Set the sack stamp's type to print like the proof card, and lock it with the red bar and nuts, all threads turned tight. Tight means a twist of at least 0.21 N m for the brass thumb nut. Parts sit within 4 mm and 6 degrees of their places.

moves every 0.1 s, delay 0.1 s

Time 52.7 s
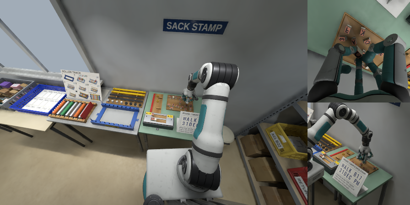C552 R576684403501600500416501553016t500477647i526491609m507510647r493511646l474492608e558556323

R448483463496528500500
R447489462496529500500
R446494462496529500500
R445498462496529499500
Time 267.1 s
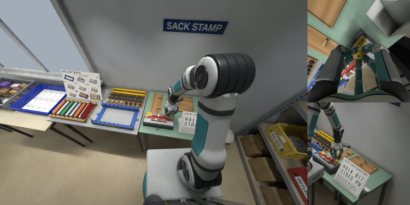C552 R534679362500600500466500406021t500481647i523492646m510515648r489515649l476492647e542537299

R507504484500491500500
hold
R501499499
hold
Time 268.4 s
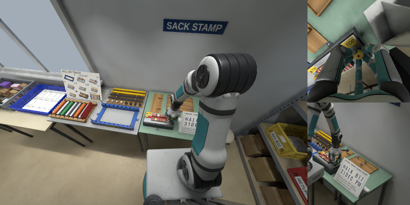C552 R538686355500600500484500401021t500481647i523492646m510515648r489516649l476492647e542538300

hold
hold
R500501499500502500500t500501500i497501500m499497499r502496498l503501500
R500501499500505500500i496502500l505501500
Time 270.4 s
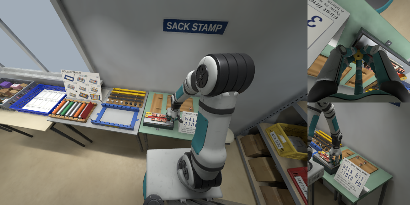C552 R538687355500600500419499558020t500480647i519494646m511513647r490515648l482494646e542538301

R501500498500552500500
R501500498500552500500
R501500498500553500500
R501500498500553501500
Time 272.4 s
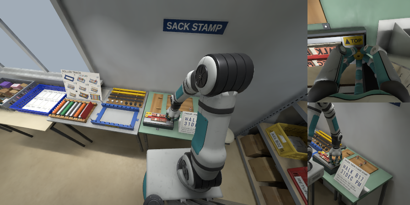C552 R538687355500600499534499406020t500480647i519494647m511513647r490515648l482494646e542538301

hold
hold
Rt500509496i489504494m490490493r509488492l511502495
R501500500500498500500t500503499i496501498m497496498r503496498l504501498
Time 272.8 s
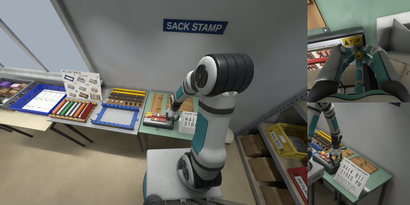C552 R538687355500600500529500404020t500480647i519494647m511513647r490515648l482494646e542538301

R501500500500493500500t500499500i501500500m501500500r499500500l499500500
R501500500500485501500
R501500500500470501500m500500499r500501500
R500500500500455500500t500499500i501499500m500500499l499500500
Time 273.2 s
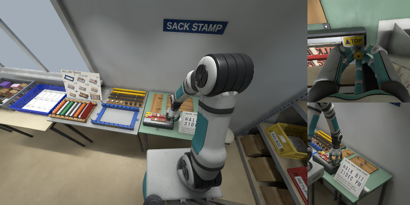C552 R538687355500600499544499410024t500479647i521494647m512515648r488516649l481494647e542538302

R500500499500448500500t500497499i503499499m502502499r499502499l497499499
R501500499500447500500t500495500i504498500m504504499r497505499l495498500
R501499499500447500500t500497499i503499500m505505498
R501499499500447500500t500499500m502504499r497503499l498499500
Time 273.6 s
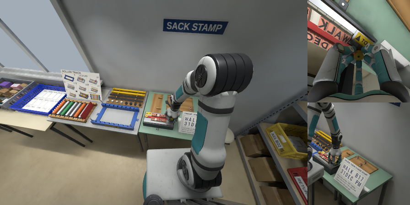C552 R538688355501600499594499465032t500475647i523493646m514518647r487519648l477493646e542539302

R501499499500447501500m500501500r499500499
R501499499500447501500
R501499499500447500500l500500501
R501499499500447500500
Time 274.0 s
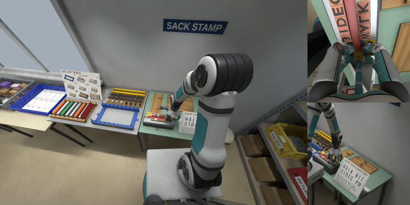C552 R538688355500600500591500542035t500475647i524492647m515521647r485520647l476492646e542539302

R501499499500447500500
R501499499500447500500
R501500499500447500500
R501500499500447500500
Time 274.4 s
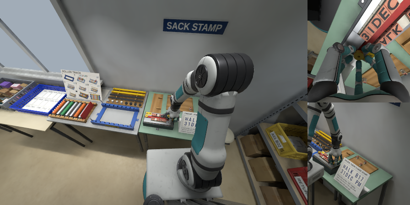C552 R538688355501600500534500594035t500475647i524492647m515520647r485520647l476492647e542538301

R501499499500447500500
R501499499500447501500
R501499499500447501500
R501499499500447500500
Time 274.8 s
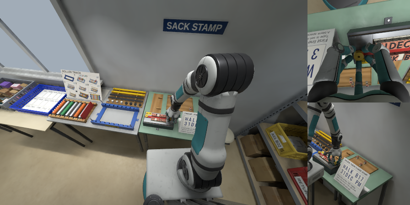C552 R538688355500600500458500591034t500475647i524492647m515520647r485520647l476492647e542538301

R501499499500447500500
R500499499500447500500
R501499499500447500500
R501499499500447500500
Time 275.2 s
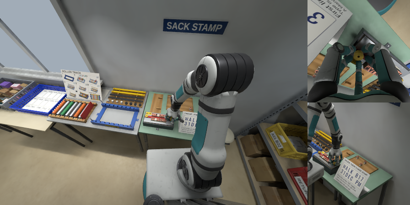C552 R538688355500600500410500543034t500475647i524492647m515520647r485520647l476492647e542539302

R501499499500447500500
R501499499501447500500
R501500499501447500500
R501500499500447500500
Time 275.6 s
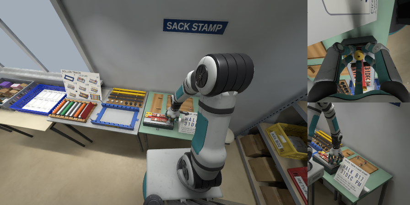C552 R538688355500600500410500457034t500475647i524492647m515520647r485520647l476492647e542539301

R501499499500447500500
R501499499500449500500
R501499498500457500500
R500499499500468500500
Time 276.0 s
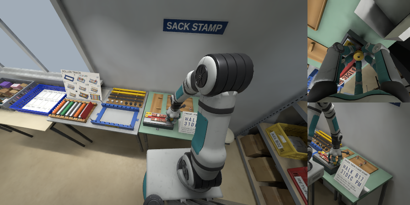C552 R538688355500600500464500407034t500475647i524492647m515520647r485520647l476492647e542539302

R500499499500483500500
R501499499
hold
hold
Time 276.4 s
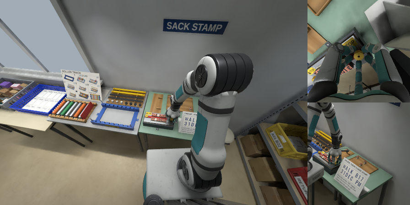C552 R538688355500600500485500401034t500475647i524492647m515520647r485520647l476492647e542539302

Rt500502500i498500500m499499500r501498500l503501500
R501499499500503500500t500505500i495501500m497496500r503496500l506502500
R501500499500509500500t500505500r503496500
R501500499500518500500t500505500i495502500m497496500r503496500l506502499
R501499499500532500500t500505500i495502500m497496500r503496500l506502499
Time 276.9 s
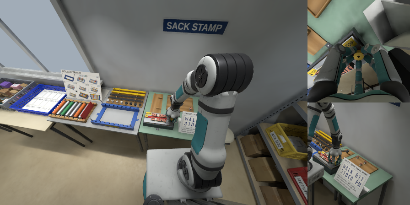C552 R538688355500600499479499402027t500479647i521493647m513518647r487517647l480493647e542539302

R501499499500545500500t500500499i499500500m497496500r500499500l501500500
R501499499501551500500t500503499i496502498m498497499r502496498l505501498
R501500499501553500500t500507496i490504494m495493495r506491494l511503494
R501500499500553500500t500511495i485506492m491489492r509487492l516504491
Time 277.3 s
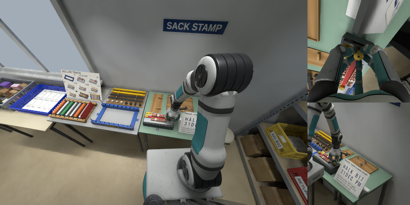C552 R538688355500600499435500424024t500480647i519493648m512516648r488517648l481495648e542539302

R501499499500553501500t500512494i484506491m491488491r510486491l518504490
R501499499500552500500r509486491
R501499499500552500500
R501498499500553500500t500510495i486507492m490488492l517503491
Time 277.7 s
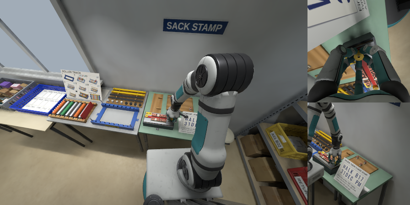C552 R538688355500600500400500502021t500482646i518493646m511515646r489516647l482496647e542539302

R501498499500553500500
R501499499500553500500
R501498499500553500500
R501498499501552500500
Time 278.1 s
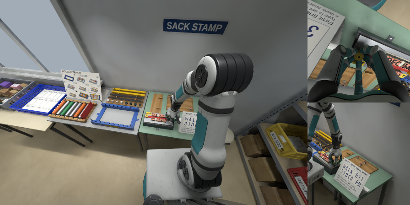C552 R538688355500600500431500572021t500482646i518493647m511515646r489516647l482496647e542539302

R501499499501552500500
R501498499500553500500
R501498499500553501500i486507492l517502491
R501498499500553500500
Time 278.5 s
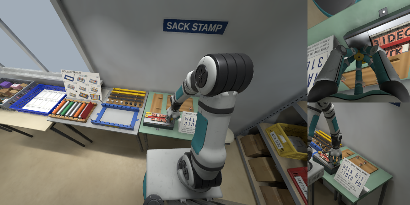C552 R538688355500600500501500600021t500482646i518493647m511515646r489516647l482496647e542539302

R501498499500553500500
R501498499500552500500
R501498499501552500500
R501498499501553500500
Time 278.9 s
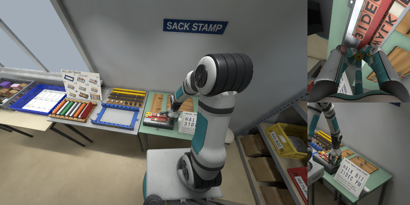C552 R538688355500600500571500570021t500482646i518493647m511515646r489515647l482495647e542539302

R501498499500553500500
R501498499500553500500
R501498499500552500500
R501498499500552500500
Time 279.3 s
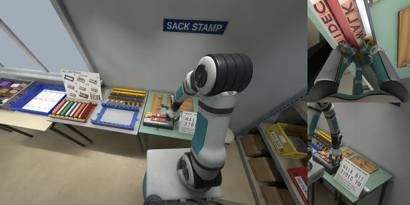C552 R538688355501600500600499499021t500482646i518493647m511515646r489515647l482495647e542539302

R501498499500553500500i486508492r510488492l517501491
R501498499500553500500
R501498499500551500500
R501498499500543500500
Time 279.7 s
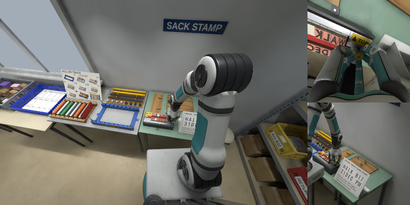C552 R538688355500600499571499429021t500482646i518494647m511515646r489516647l482495647e542539302

R501498499500532500500
R501498499500517500500
hold
hold
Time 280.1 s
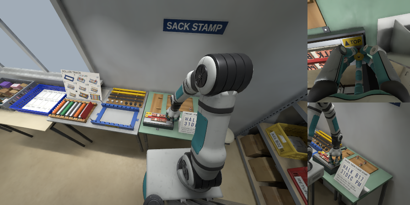C552 R538688355500600499530499405021t500482646i518494647m511515646r489516647l482495647e542539302

R501498499500500500500
hold
Rt500505498i493504496m495494496r505493496l509501496
Rt500499500i499500500m500499500r500499500l501500500
R501498499500496500500i501500500m500501500r500501500l499500500
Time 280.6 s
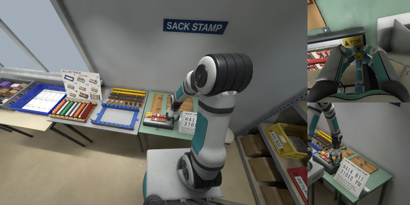C552 R538688355500600499530499404022t500481647i518494647m511515647r489516647l482495647e542539302

R501498499500490500500
R501499499500478500500t500500499i500500499m500500499r500501499l499500499
R501499499500462500500t500499499i501500499m501500499r500501499
R501499499500452500500t500495500i504498500m504504500r497504500l495498500
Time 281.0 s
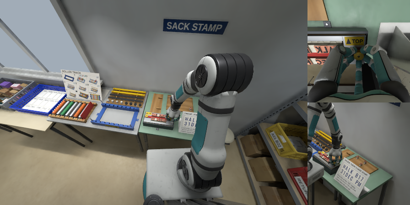C552 R538688355500600499552499414026t500479647i520493647m512517647r488517647l480494647e542539302

R501499499501448500500t500495500i504499500m504504500r497503500l494498500
R501499499501447500500t500497500r498502500
R501499499500447500500m501501500l499499500
R501499499500447500500
